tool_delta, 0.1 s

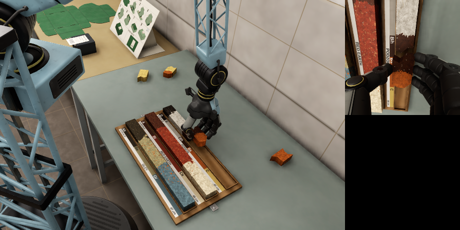R 130 803 758, -5 100 -3, 85 6 53, 39, tips 0 -32 176, 30 31 178, 0 31 178, -30 30 178. Base. Camera 889, 3 69 73, 100 -4 0

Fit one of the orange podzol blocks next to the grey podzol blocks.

R504501519499500499485t500510497i500495499m500493499r500494498 B500500500
